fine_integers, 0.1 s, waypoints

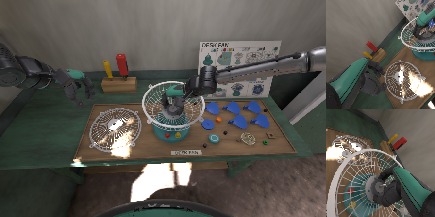R 466 -40 976, 0 -1 -100, 68 73 -1, 48, tips 15 17 124, 24 80 126, 6 80 125, -10 40 63, -21 39 57. L 410 254 1090, 0 0 -100, -98 22 0, 23, tips 15 -28 124, 24 -66 125, 7 -65 126, -10 -40 66, -21 -39 60. Base. Head 0 49. Camera 87 1 1428, 64 0 -77, 0 -100 0
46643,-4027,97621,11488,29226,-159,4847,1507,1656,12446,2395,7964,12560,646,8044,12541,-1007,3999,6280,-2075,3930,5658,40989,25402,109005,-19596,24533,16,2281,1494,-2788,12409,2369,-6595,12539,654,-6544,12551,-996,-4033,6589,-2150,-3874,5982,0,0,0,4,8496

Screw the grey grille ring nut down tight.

46684,-4065,97706,18306,25468,14,3462,1498,2394,12364,2326,7569,12534,615,7475,12445,-1001,4015,5870,-2068,3954,5367,40968,25339,109005,-19771,24432,54,2177,1497,-2829,12405,2367,-6600,12538,653,-6496,12546,-998,-4094,6567,-2116,-3857,5905,8,-5,-2,27,8378
